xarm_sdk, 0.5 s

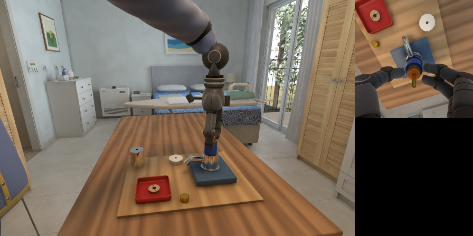R 838 88 951, 0 0 -100, 34 94 0, 38, tips 0 -32 158, 15 29 160, -15 29 160. Base. Camera 699 -468 1197, 5 96 -28, 100 -5 -1
arm.set_servo_cartesian([837.7, 88.3, 950.7, -180.0, -0.3, 160.4])
arm.set_gripper_position(214)
arm.move_thumb(0.0, -31.6, 158.3)
arm.move_index(15.2, 29.4, 159.9)
arm.move_middle(-15.2, 29.3, 160.2)
base.move(0.0, 0.0, 0.0)

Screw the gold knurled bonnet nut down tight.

arm.set_servo_cartesian([837.7, 88.4, 952.0, -179.9, -0.1, 219.5])
arm.set_gripper_position(215)
arm.move_thumb(0.0, -31.4, 158.2)
arm.move_index(15.2, 30.3, 159.8)
arm.move_middle(-15.2, 29.1, 160.1)
